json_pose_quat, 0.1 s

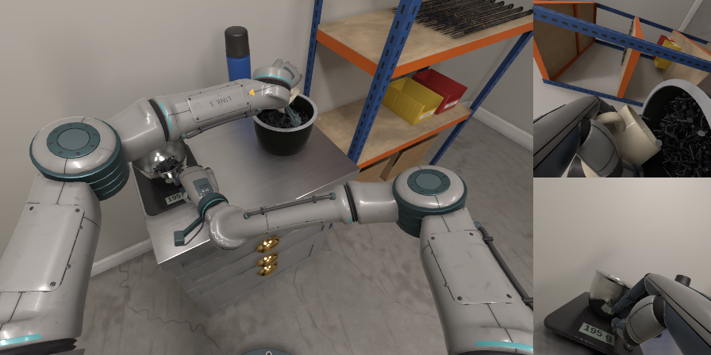R 516 225 60, 45 54 -71, 70 28 65, 6, tips 15 37 122, 23 58 122, 6 58 123, -9 31 78, -18 32 70. L 772 -18 169, 59 27 -76, -71 62 -33, 69, tips 14 -4 124, 21 -90 123, 3 -86 123, -13 -87 120, -28 -89 104. Camera 127 2 571, 64 2 -77, 3 -100 0
{"right": {"position": [0.516, 0.225, 0.060], "rotation": [0.061, 0.469, 0.798, 0.373], "gripper": 0.006, "thumb": [0.015, 0.037, 0.122], "index": [0.023, 0.058, 0.122], "middle": [0.006, 0.058, 0.123], "ring": [-0.009, 0.031, 0.078], "little": [-0.018, 0.032, 0.070]}, "left": {"position": [0.772, -0.018, 0.169], "rotation": [0.346, -0.438, 0.830, -0.019], "gripper": 0.069, "thumb": [0.014, -0.004, 0.124], "index": [0.021, -0.090, 0.123], "middle": [0.003, -0.086, 0.123], "ring": [-0.013, -0.087, 0.120], "little": [-0.028, -0.089, 0.104]}}

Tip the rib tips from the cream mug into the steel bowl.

{"right": {"position": [0.515, 0.225, 0.061], "thumb": [0.015, 0.037, 0.123], "little": [-0.017, 0.032, 0.071]}, "left": {"position": [0.771, -0.018, 0.170], "gripper": 0.054, "thumb": [0.019, -0.058, 0.106], "index": [0.020, -0.059, 0.121], "middle": [0.004, -0.068, 0.120], "ring": [-0.012, -0.080, 0.119]}}
